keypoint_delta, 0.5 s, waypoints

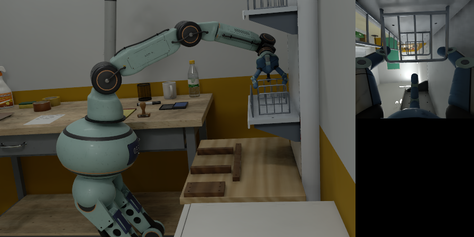R 331 262 1678, -12 43 -90, 80 -50 -34, 93, tips 0 -64 146, 52 30 146, -34 19 146. Base. Camera 1337, -2 23 97, 100 9 0

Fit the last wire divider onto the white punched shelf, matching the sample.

R500504500496502502504498498t500498500i502501500m498501500
